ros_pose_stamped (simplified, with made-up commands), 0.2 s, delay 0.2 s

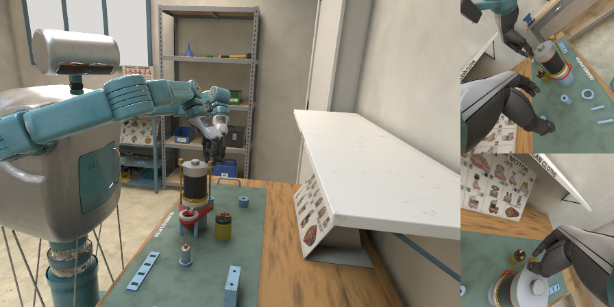R 513 23 1036, 0 0 -100, 76 -65 0, 6, tips 14 32 124, 16 60 125, 7 44 64. L 500 207 1008, 0 0 -100, -34 94 0, 71, tips 16 -4 124, 24 -90 125, 7 -90 125. Base. Camera 689 -817 1327, -13 95 -30, 99 15 4
right_pose: {position: {x: 0.5132, y: 0.0232, z: 1.0357}, orientation: {x: -0.908, y: -0.419, z: 0.001, w: 0.001}}
right_gripper: {position: 0.0056}
right_thumb: {thumb_x: 0.0138, thumb_y: 0.0318, thumb_z: 0.1242}
right_index: {index_x: 0.0162, index_y: 0.0604, index_z: 0.1246}
right_middle: {middle_x: 0.0069, middle_y: 0.0443, middle_z: 0.0643}
left_pose: {position: {x: 0.5002, y: 0.2071, z: 1.0077}, orientation: {x: 0.173, y: -0.985, z: -0.001, w: 0.001}}
left_gripper: {position: 0.0713}
left_thumb: {thumb_x: 0.0155, thumb_y: -0.0036, thumb_z: 0.1244}
left_index: {index_x: 0.0236, index_y: -0.0895, index_z: 0.1255}
left_middle: {middle_x: 0.0066, middle_y: -0.0901, middle_z: 0.1254}
base: {forward: 0.0000, left: 0.0000, turn_left: 0.000}

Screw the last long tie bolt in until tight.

right_pose: {position: {x: 0.5124, y: 0.0224, z: 1.0353}, orientation: {x: -0.603, y: -0.798, z: 0.001, w: 0.001}}
right_gripper: {position: 0.0069}
right_thumb: {thumb_x: 0.0137, thumb_y: 0.0307, thumb_z: 0.1242}
right_index: {index_x: 0.0162, index_y: 0.0614, index_z: 0.1246}
right_middle: {middle_x: 0.0069, middle_y: 0.0443, middle_z: 0.0655}
left_pose: {position: {x: 0.5000, y: 0.2065, z: 1.0082}, orientation: {x: 0.173, y: -0.985, z: -0.002, w: 0.000}}
left_thumb: {thumb_x: 0.0154, thumb_y: -0.0037, thumb_z: 0.1244}
left_index: {index_x: 0.0234, index_y: -0.0891, index_z: 0.1255}
left_middle: {middle_x: 0.0065, middle_y: -0.0909, middle_z: 0.1255}
base: {forward: 0.0000, left: -0.0001, turn_left: 0.000}
